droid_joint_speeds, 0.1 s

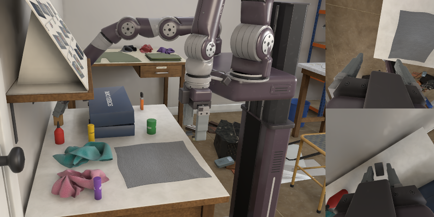R joints 9 92 -14 58 -17 19 27, 680 -308 62, 41 -16 -90, -37 -93 0, 40. L joints 29 0 41 124 1 15 -29, 270 302 222, 0 0 -100, 1 -100 0, 94. Torso joints 799. Base. Camera 553 1064 574, -23 -91 -35, -97 23 3

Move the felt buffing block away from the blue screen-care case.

[0.01, 0.17, -0.01, -0.25, 0.08, 0.08, -0.09, 0.58, 0.00, 0.00, 0.00, 0.00, 0.00, 0.00, 0.00, 0.00, 0.001, 0.000, 0.000, 0.00]
